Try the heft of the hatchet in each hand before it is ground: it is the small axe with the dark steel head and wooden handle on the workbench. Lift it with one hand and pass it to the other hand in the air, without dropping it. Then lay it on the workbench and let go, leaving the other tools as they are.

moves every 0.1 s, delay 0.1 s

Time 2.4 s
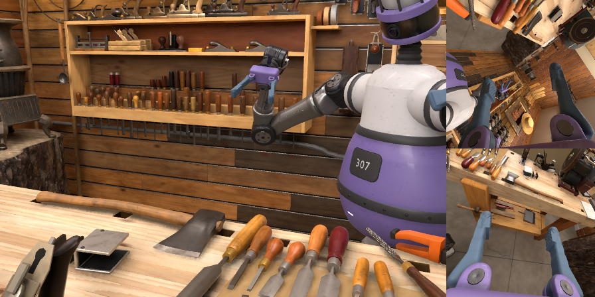C514 R520538559460551423409489540100e538578643 L584525411428547551432468434100e674555409

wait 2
L499502499500500501500
L496504497500501502500
L493507495500502503500e495505500
L490510493500503504500e492509500
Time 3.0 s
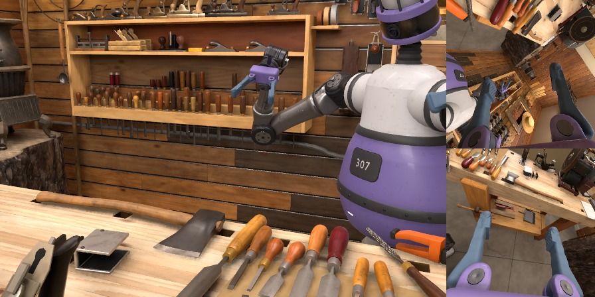C514 R520538559460551423409489540100e538578643 L583526410428546552432467435100e673556409

L487513492500503505500e490511500
L484516492499504506500e488512500
L480519493498505507500e485514501
L476522494498505508500e482516501
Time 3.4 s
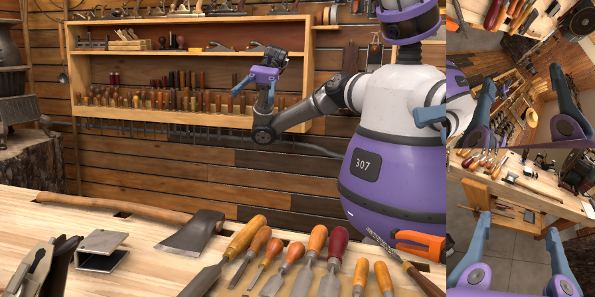C514 R520538559460551423409489540100e538578643 L576532407428540556431461439100e669560409

L471525496498506508500
L466528499497507509500
L462529504496508510500e472515503
L458531510494509510500e470513504
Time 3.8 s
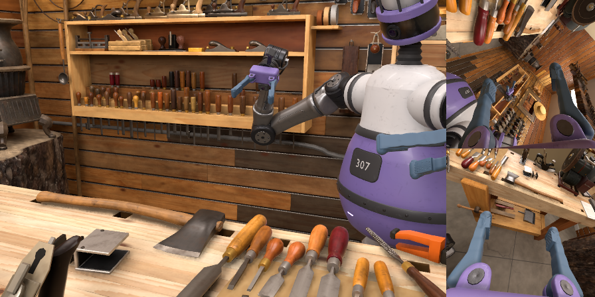C514 R520538559460551424409489540100e538578643 L563544406429533563431449449100e659567410

L454532516492510510500e466511504
L450532522491511511500e462509505
L448531528489512511500e460505506
L447529534487513512500e458501507
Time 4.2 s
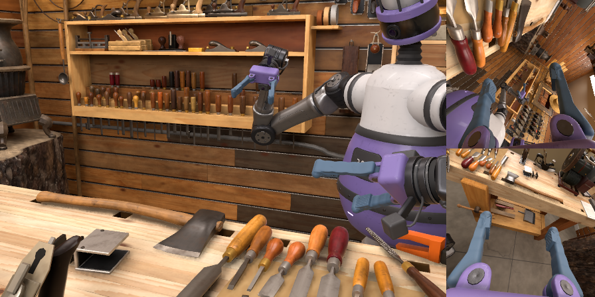C514 R520538559460551424409489540100e538578643 L542558414436530570433433468100e644572412

L448528540485514512500e457498509
L449526544483514512500e456493510
L451524547480516512500e456488512
L455523547478517513500e456484513
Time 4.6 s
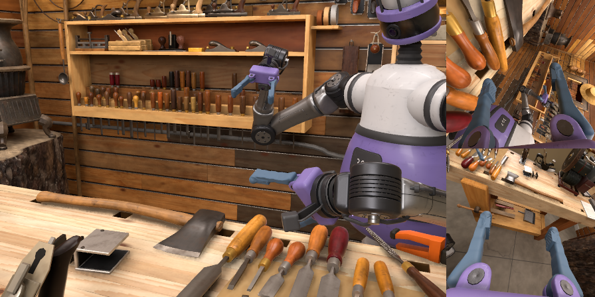C514 R520538559460551424409489540100e538578643 L519570433447537576443418500100e624571416

L459520545477517513500e459481514
L463521542475517513500e461478515
L465525539474518513500e462479518
L466529534474519513500e465478520
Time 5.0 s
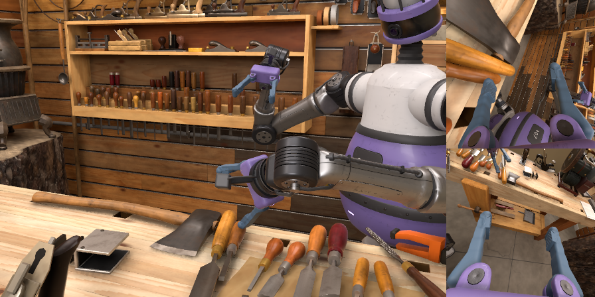C514 R521537559460550423409488540100e538578643 L502574451458555572467417544098e605561421

L469529528475519512500e467480522
L472527521475519511500e472479523
L475525514475519510500e476480523
L475521506477517511500e479482521
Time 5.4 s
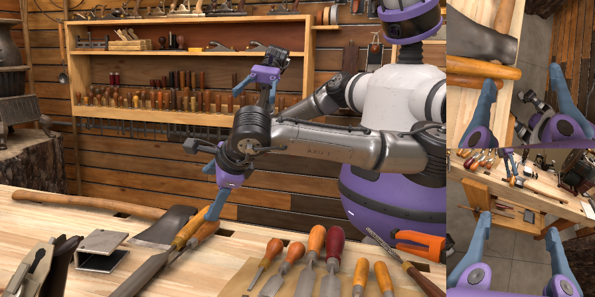C514 R521537559460550423409488540100e538578643 L491577462465576555498441581098e590547430

L477513501479517510500e482483521
L480505498480516509500e485483519
L483496495481514509500e490482515
L487488493482512508500e492482512
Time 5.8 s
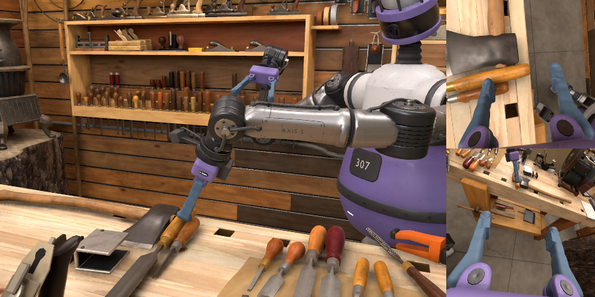C514 R519538559460551424409489540100e538578643 L482580462465587534526474593100e582537439

L489486492483510506500e495481512
L490489493486508505500e496483510
L492490494489506504500
L495491495492504502500
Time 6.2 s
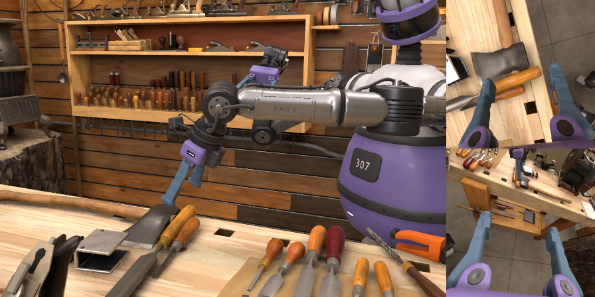C514 R520538559460551423409489540100e538578643 L477575458461590519541499591100e579529445

L498495497495502501500
L499498499
hold
hold
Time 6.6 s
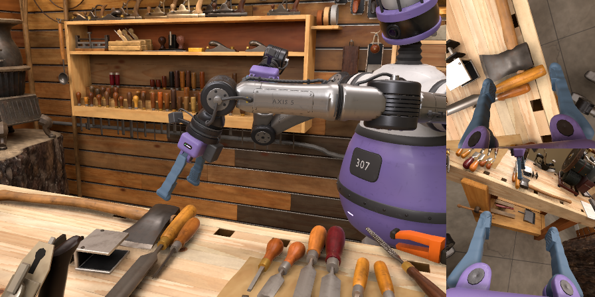C514 R520538559460551423409489540100e538578643 L476573457460591514543505590100e578527447

L503500502499502499460
L506499503498504497460
L512498503496508494460
L517497503494511491460
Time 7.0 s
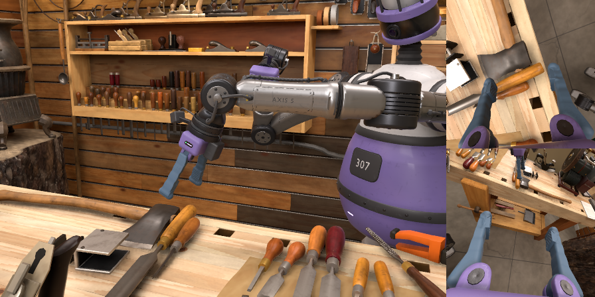C514 R520538559460551423409489540100e538578643 L478572458463592514547506588086e578527447

L518497502493513490477
L518498501492513490500
L517499499491513491500
L516500498491514491500
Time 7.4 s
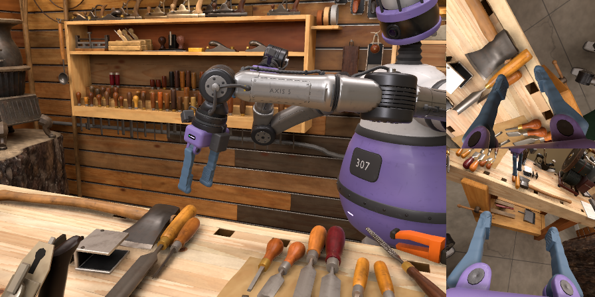C514 R520538559460551423409489540100e538578643 L486571459479597508564507576050e577524449

L515503496491514492500
L513504493490513492500
L511504490490513493500
L508505490489514494500
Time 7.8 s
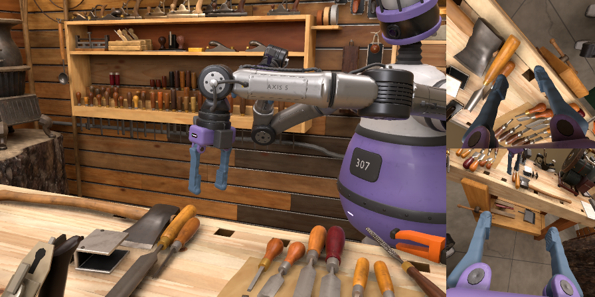C514 R520538559460551423409489540100e538578643 L492572456492600497580508560050e576523451

L507505487489514494500e497496506
L505504486489513495500
L502503485488513496500
L500504484488513496500
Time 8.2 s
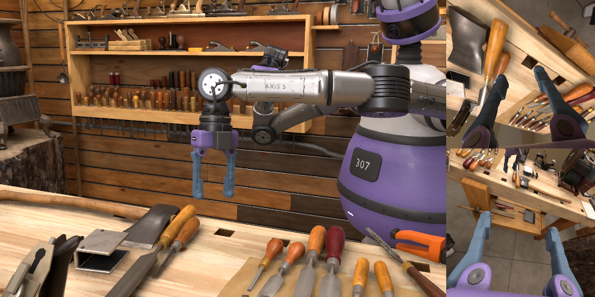C514 R520538559460551423409489540100e538578643 L495574451497598481591510540050e576522453

L498503483488513497500
L495502483488514498500
L493501484487514498500
L491500485487513499500
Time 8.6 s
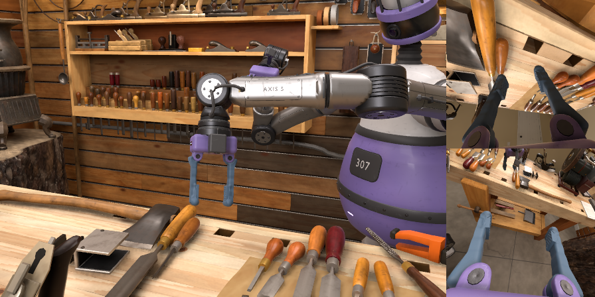C514 R520538559460551423409489540100e538578643 L493575443496593464598511518050e575522454

L488499485488513500500
L486499486488514501500
L484499487487514502500
L482499489488513502500
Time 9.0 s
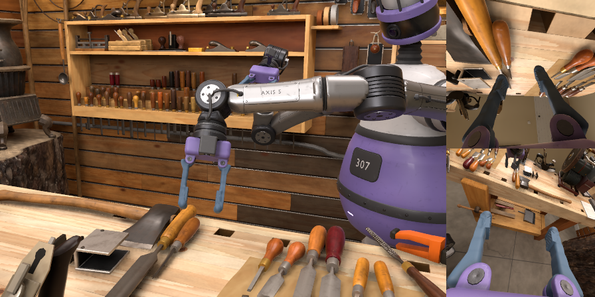C514 R520538559460551423409489540100e538578643 L488575437487585449599513495050e575523456

L482499492489512502500
L484499495491511503500
L489499497494508503500
L493499498496504502500
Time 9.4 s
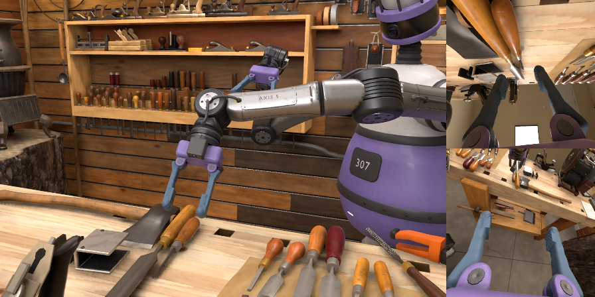C514 R520538559460551423409489540100e538578643 L481575433474576440596514476050e574524457

hold
L499500500499501500500
L500500499
hold
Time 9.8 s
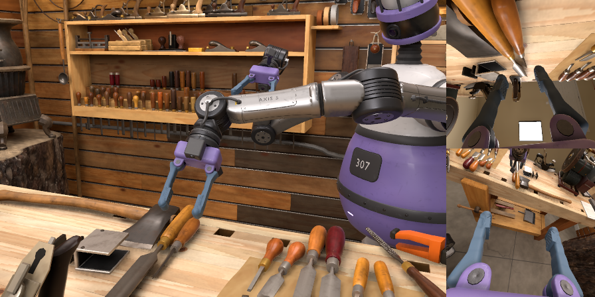C514 R520538559460551423409489540100e538578643 L479574433472574438595514473050e574525457

L500500499500500500480
L499502495500501499500
L499504490499502497500
L498506485499505496500
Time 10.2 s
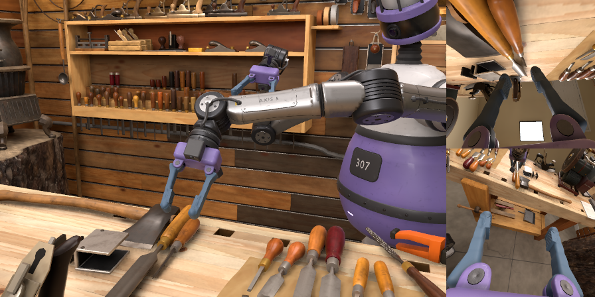C514 R520538559460551423409489540100e538578643 L479575431472574438595512472031e574525457

L497508481498506495500
L497509479498506495500
L496511482499505496500
L497516486499503498500
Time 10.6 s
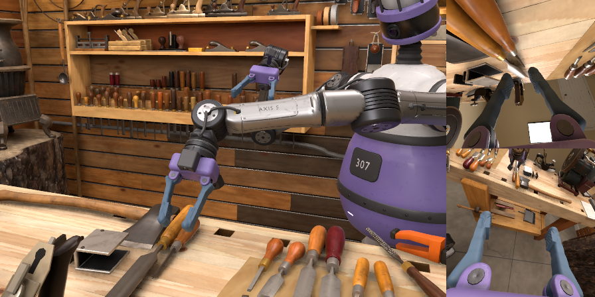C514 R520538559460551423409489540100e538578643 L478579423472574439593505464030e573529457

L498520493
L499519497
L500516499
L500511500
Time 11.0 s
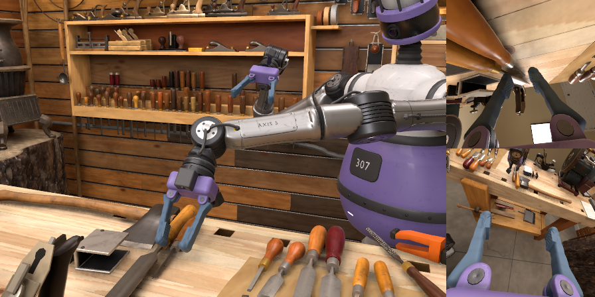C514 R520538559460551423409489540100e538578643 L477586420472574439592503462030e572536459

L500507500
hold
L500506500
L501505500
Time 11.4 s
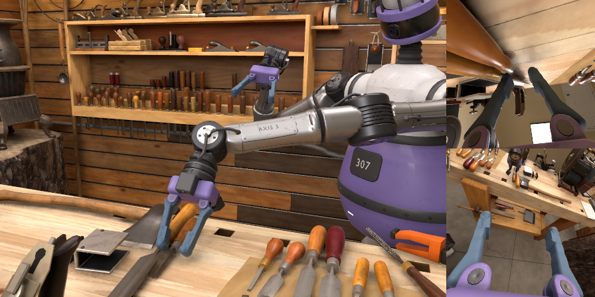C514 R520537559460550423409488540100e538578643 L477588420472574439592504462030e572537459

Re500500501 L503505499e502495495
L506504498
L509502497
L511502496
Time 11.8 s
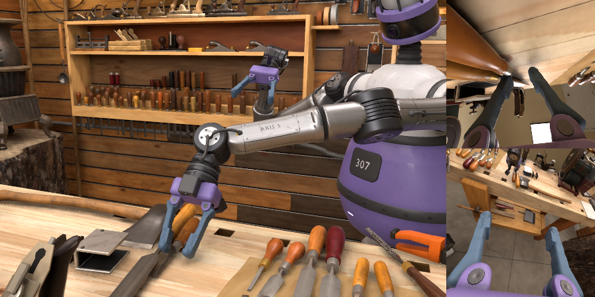C514 R520538559460550423409489540100e538578643 L479589420471574439592504462031e573534456

L510501496
L508500497
L506500498
hold
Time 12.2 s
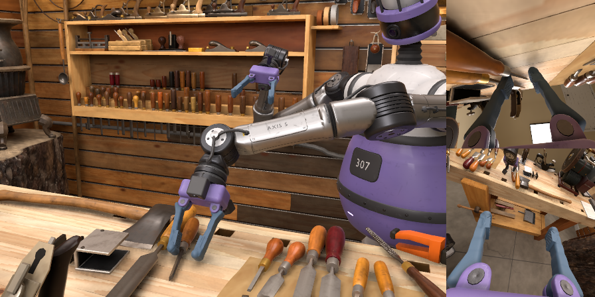C514 R520538559460551423409489540100e538578643 L483589418472574439592504462030e576531449

hold
hold
L500494501
L501486503500499499500
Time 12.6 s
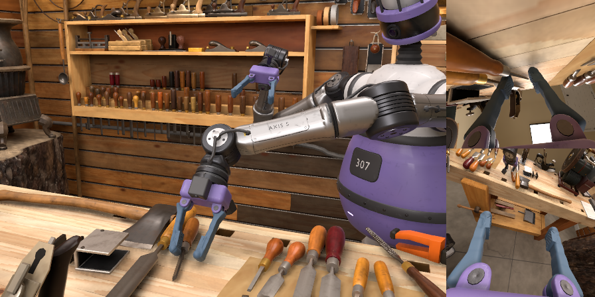C514 R520538559460551423409489540100e538578643 L483589418472574439592503462030e577530448

L502480508
L503480516500499499500
L504486523
L504494529499499499500e497489509
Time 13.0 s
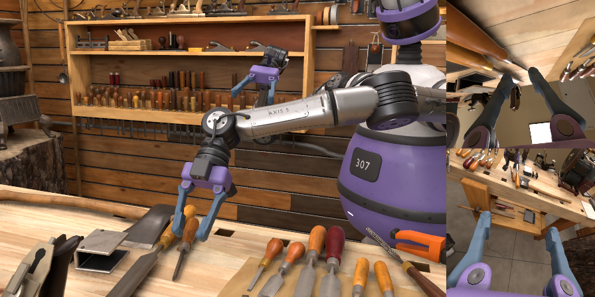C514 R520538559460551423409489540100e538578643 L484581423474574439593503463030e577526449

L504499531499499499500e495491512
L504500530500499499500
L504505524500499499500
L503510516500499499500
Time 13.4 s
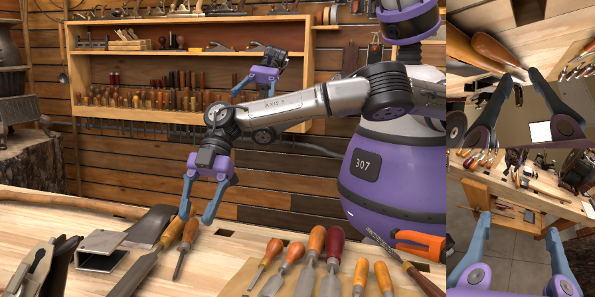C514 R520538559460551423409489540100e538578643 L486580436475574438593501464030e576522452

L501512508500499499500
L500509503
hold
hold
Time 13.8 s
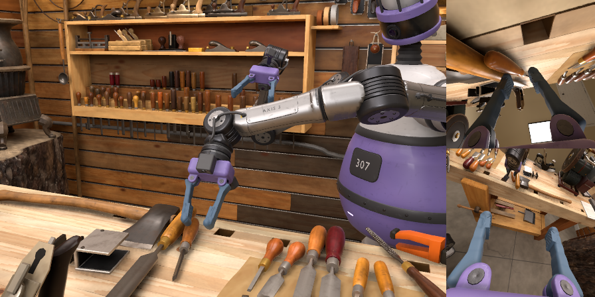C514 R520538559460551423409489540100e538578643 L487584440477574437594500466030e575524455

L503502499
L506502499
L508502499
L509502499
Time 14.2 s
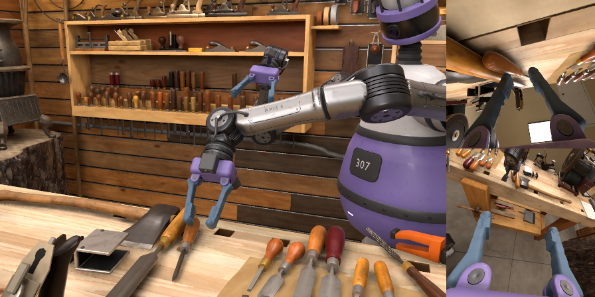C514 R520538559460550423409489540100e538578643 L488584439476574437594501466030e576523453

L509503498
L507503498
hold
L501501499
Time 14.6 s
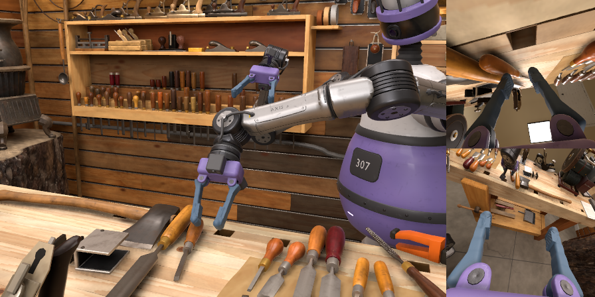C514 R520538559460550423409489540100e538578643 L492584439476574437594501466030e578521450

L500496499
L498491498500500499506
L492491492500498500500
L487495485500496500500
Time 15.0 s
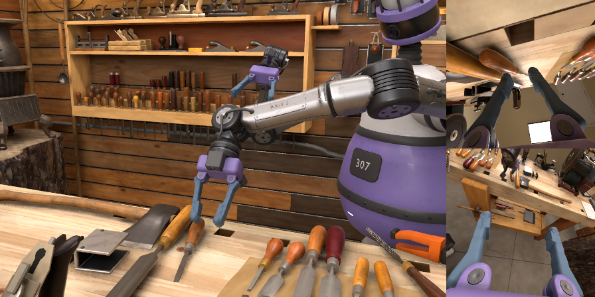C514 R520538559460551423409489540100e538578643 L491582438477574437594500466034e578520450

L485500482500496500500
L485502483500496500500
L489502488500496500500
L493501493
